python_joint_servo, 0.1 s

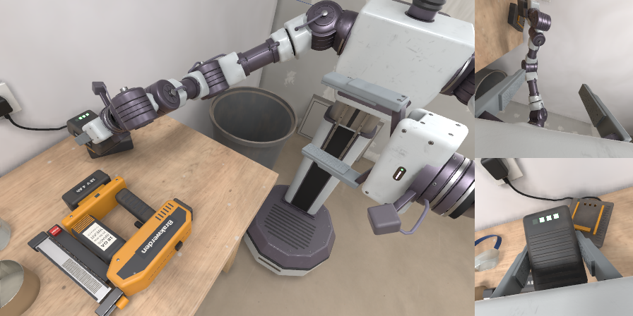R joints 47 42 -25 74 -1 -102 -97, 604 -595 1029, 8 -74 -67, -100 -4 -7, 71. L joints 90 18 -55 62 -67 51 -38, 559 -81 1320, -30 -94 -14, -6 -13 99, 104. Torso joints 774. Camera 859 -70 1526, -62 -25 -75, -50 85 13
right.servo_j([0.827, 0.732, -0.434, 1.286, -0.012, -1.788, -1.695])
right.gripper.move(0.071)
left.servo_j([1.574, 0.307, -0.964, 1.082, -1.162, 0.890, -0.669])
left.gripper.move(0.104)
torso.move(0.774)

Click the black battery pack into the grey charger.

right.servo_j([0.846, 0.732, -0.372, 1.195, 0.011, -1.829, -1.680])
right.gripper.move(0.062)
left.servo_j([1.573, 0.309, -0.962, 1.085, -1.162, 0.890, -0.669])
